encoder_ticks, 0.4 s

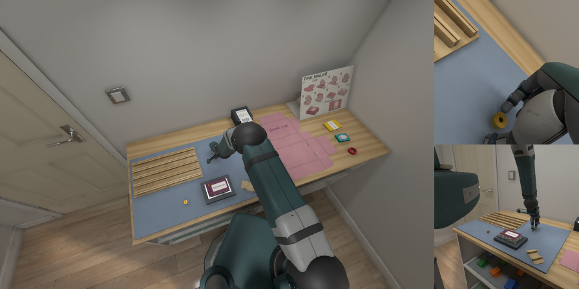R joints -47 75 85 -17 -2, 467 450 24, 1 -1 -100, 67 74 0, 21, tips 16 21 125, 15 71 125, 6 43 75. Torso joints 837. Base. Head 26 57. Camera 2 204 955, 48 24 -84, 44 -90 0
1518,2900,3016,1856,2030,21,16,21,125,15,71,125,6,43,75,837,0,0,2048,2345,2700

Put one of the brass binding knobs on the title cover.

1518,2902,3014,1856,2030,9,16,31,124,15,64,125,6,43,75,837,0,0,2048,2344,2700
